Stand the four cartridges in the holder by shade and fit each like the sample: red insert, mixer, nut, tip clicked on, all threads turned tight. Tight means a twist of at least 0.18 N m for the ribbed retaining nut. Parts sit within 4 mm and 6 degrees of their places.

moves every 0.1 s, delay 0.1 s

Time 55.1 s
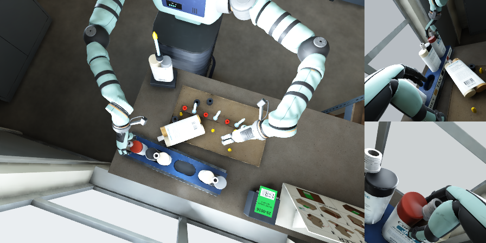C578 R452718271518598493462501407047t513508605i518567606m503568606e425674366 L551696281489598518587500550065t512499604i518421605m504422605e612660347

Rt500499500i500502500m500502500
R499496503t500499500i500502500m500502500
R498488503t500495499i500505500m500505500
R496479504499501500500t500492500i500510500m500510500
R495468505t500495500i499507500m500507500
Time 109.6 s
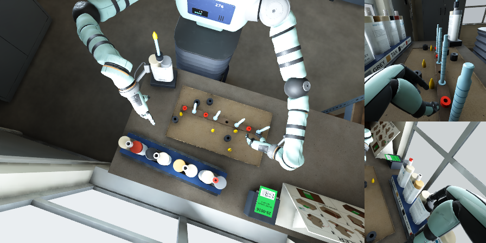C578 R475686300525597506523500403061t513489603i513589604m505537563e419663380 L586748288493575566599500510017t513482604i513440606m505464562e618702330

hold
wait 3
L499498502
hold
L499498501
hold
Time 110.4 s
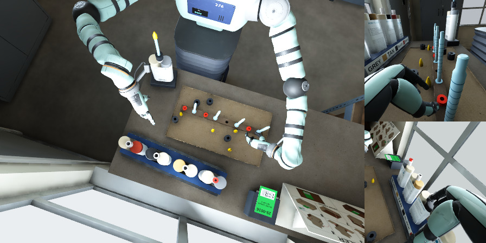C578 R475686300525597506523500403061t513489603i513589604m505537563e419663380 L586749289494574567600500510017t513482604i513440606m505464562e617702330

hold
hold
L499503508
L499508514
L499511515
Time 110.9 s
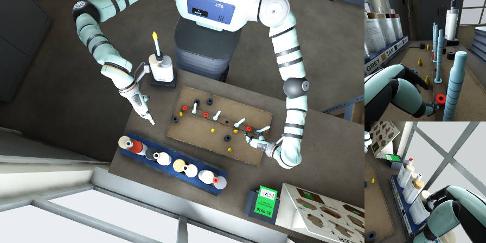C578 R475686300525597506523500403061t513489603i513589604m505537563e419663380 L585751291494574567600500510017t513482604i513440606m505464562e620704333

L499510514
L499508511
L499506508
L499503505
hold
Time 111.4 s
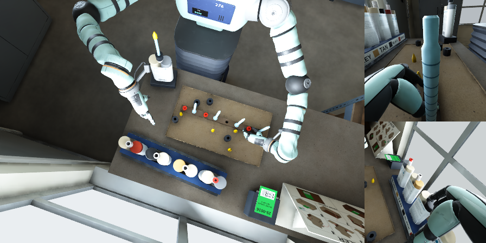C578 R475686300525597506523500403061t513489603i513589604m505537563e419663380 L585756296494574567600500510017t513482604i513440606m505464562e623707336

hold
L500501503t500495500i500506500
hold
L501502503i500507499
Lt499495500i500508499
Lt499496500
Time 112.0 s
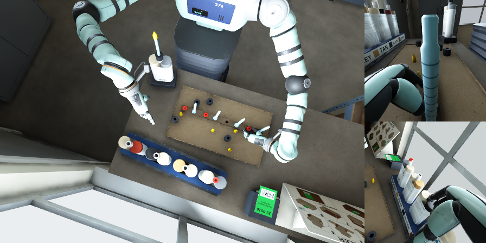C578 R475686300525597506523500403061t513489603i513589604m505537563e419663380 L585756296493574567600500510012t514478604i513442606m505464562e623707336

Lt499496500
Lt499500500i500508499
L502501503i500509499
L502496503
L501489503i501511499
